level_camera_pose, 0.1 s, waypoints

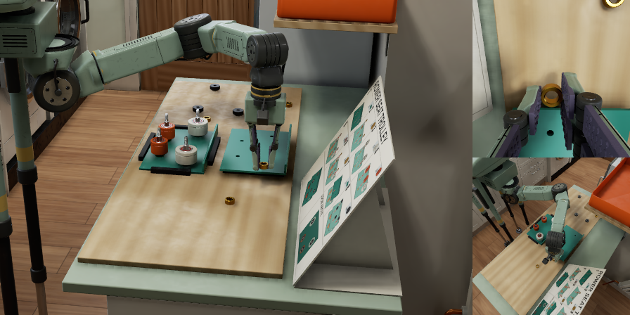R 77 720 1549, 1 100 0, -99 1 11, 18. Base. Camera 796, 1 42 91, 100 -2 0
R519680637501600500401501511018 B500500500

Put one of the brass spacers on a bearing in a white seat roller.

R504674645500600500401500512010
